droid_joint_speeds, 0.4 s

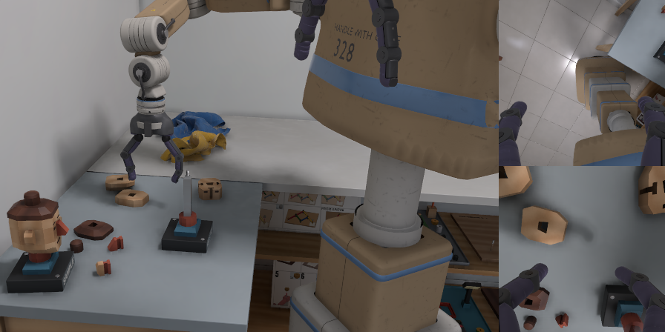R joints 86 57 -108 104 -68 -7 -15, 344 -380 868, 1 2 -100, -87 50 1, 79, tips 0 -48 146, 0 47 147. L joints 144 23 -100 111 -84 50 -94, 298 177 1218, 0 0 -100, 0 -100 0, 126, tips 0 75 146, 0 -74 147. Torso joints 557. Base. Camera 623 589 1299, -44 -82 -37, -89 46 4

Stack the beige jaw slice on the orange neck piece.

[0.10, -0.37, -0.35, -0.87, -0.20, 0.24, -0.14, 0.37, 0.000, 0.000, 0.000, 0.000, 0.000, 0.000, 0.00, 0.00, 0.00, 0.01, 0.00, 0.00, 0.01, 0.00, 0.000, 0.000, 0.000, 0.000, 0.000, 0.000, 0.001, 0.000, 0.000, 0.000]
